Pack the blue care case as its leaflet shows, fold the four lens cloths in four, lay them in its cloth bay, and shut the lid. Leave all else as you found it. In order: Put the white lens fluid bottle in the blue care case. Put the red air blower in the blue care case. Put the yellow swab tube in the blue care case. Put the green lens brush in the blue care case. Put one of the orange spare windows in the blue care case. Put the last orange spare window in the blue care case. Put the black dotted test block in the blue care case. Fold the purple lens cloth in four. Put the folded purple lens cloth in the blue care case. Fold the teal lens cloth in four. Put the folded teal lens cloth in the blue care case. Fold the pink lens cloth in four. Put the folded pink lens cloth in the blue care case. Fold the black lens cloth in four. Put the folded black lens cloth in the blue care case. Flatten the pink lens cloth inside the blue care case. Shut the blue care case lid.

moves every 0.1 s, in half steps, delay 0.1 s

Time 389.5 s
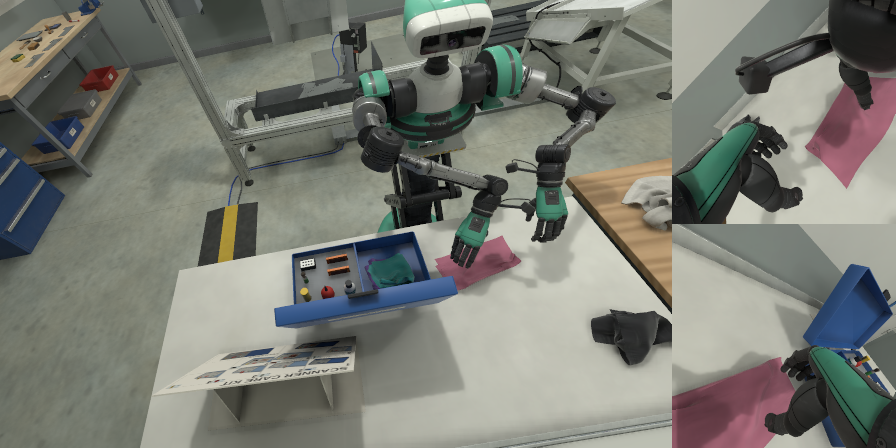C552 R575715376496600495442494419064t515507624i521586626m504586625r487587622l473589609e515637414 L621705389500600500508500600060t515491624i521416625m504416626r487416621l473413609e683666474

R517512504503530497500
R515512503503528497500
R515512503502530496500
R515512503502530496500
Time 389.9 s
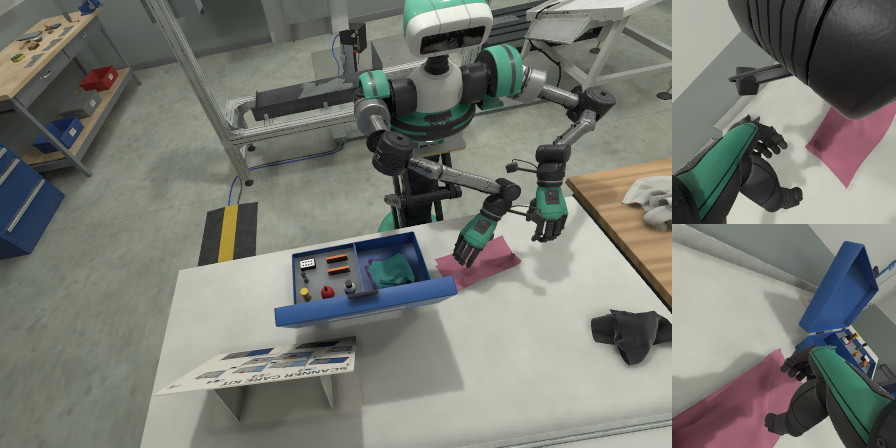C552 R579717376497600497426496433064t515507624i521586626m504586625r487587622l473589609e522642414 L622705389500600500508500600060t515491624i521416625m504416626r487416621l473413609e683666474

R515510503503528497500e531534505
R515510503503526497500e524540506
R513510502500524497500e521542506
R510510502500520497500e517536507
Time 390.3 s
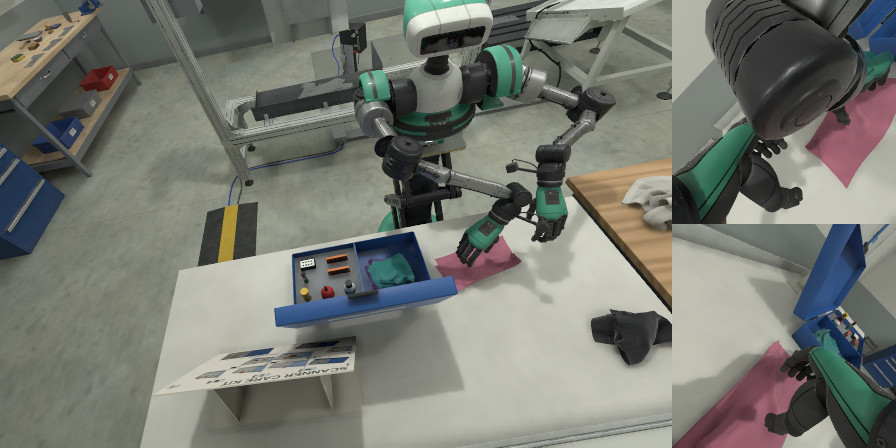C552 R582719377499600500414499449064t515507624i521586626m504586625r487587622l473589609e527649416 L621705389500600500508500600060t515491624i521416625m504416626r487416621l473413609e683666474

R508508501502518499500e515530508
R507504502502514499500e514524507
R507504502502510499500
R503502500500508500500
